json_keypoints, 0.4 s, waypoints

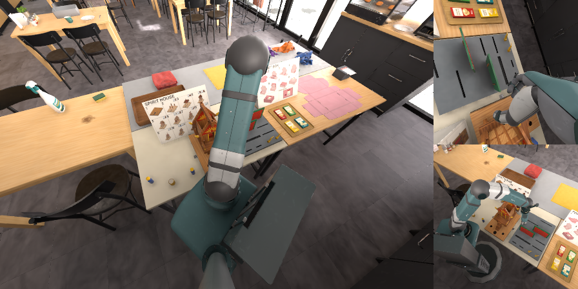R 292 -450 232, 59 8 -81, -81 -4 -59, 35, tips 16 23 124, 23 72 98, 5 74 103. Base. Head -51 58. Camera -16 120 864, 34 -41 -85, -77 -63 0
{"arm": {"points": [221.9, -459.3, 328.4, 314.5, -448.9, 247.9, 269.8, -451.0, 215.3], "thumb": [15.5, 22.6, 123.9], "index": [22.7, 71.8, 97.8], "middle": [4.9, 74.0, 102.7]}, "base": [0.0, 0.0, 0.000], "head": [-0.886, 1.012]}

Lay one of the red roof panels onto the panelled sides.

{"arm": {"points": [180.9, -491.5, 236.7, 269.6, -524.1, 157.7, 228.3, -508.7, 124.3], "thumb": [16.1, 21.8, 124.1], "index": [22.7, 71.8, 97.7], "middle": [4.9, 74.0, 102.6]}, "head": [-0.885, 1.012]}
